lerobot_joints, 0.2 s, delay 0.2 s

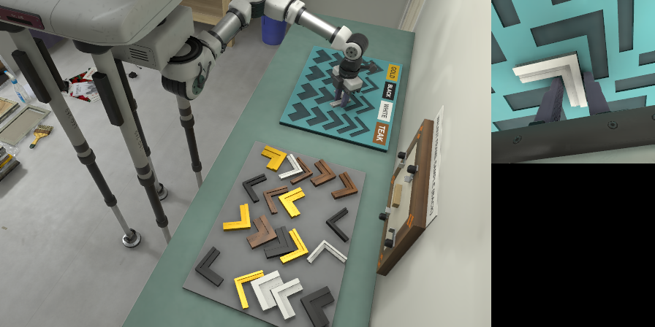R joints -79 108 103 94 73 77 -56, 691 303 28, 0 0 -100, 71 -70 0, 29. Torso joints 600. Base. Camera 721 -730 896, -22 58 -79, 93 36 0
{"j1.pos": -79.5, "j2.pos": 107.7, "j3.pos": 102.6, "j4.pos": 93.7, "j5.pos": 72.7, "j6.pos": 76.8, "j7.pos": -55.7, "grip.pos": 26, "t1.pos": 600.2, "forward.pos": 0.0, "left.pos": 0.0, "turn_left.pos": 0.0}

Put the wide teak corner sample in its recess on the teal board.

{"j1.pos": -79.6, "j2.pos": 110.0, "j3.pos": 100.3, "j4.pos": 94.6, "j5.pos": 70.5, "j6.pos": 78.5, "j7.pos": -56.6, "grip.pos": 26, "t1.pos": 600.2, "forward.pos": 0.0, "left.pos": 0.0, "turn_left.pos": 0.0}
